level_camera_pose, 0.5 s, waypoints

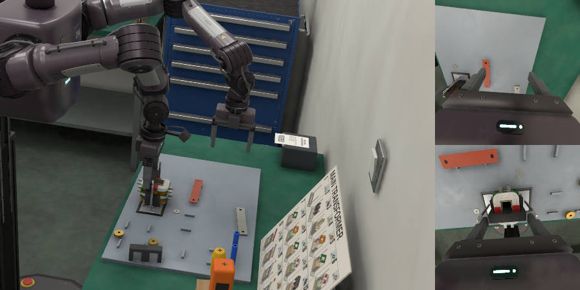R -85 883 1486, 0 100 0, -12 0 -99, 87. L 137 828 1614, 0 100 0, 99 0 -10, 95. Base. Camera 975, 5 46 89, 99 -12 0
R479721622500600500488500401087 L534707653500600500599500490095 B500500500

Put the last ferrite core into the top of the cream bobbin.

R479709620500600500486500401087
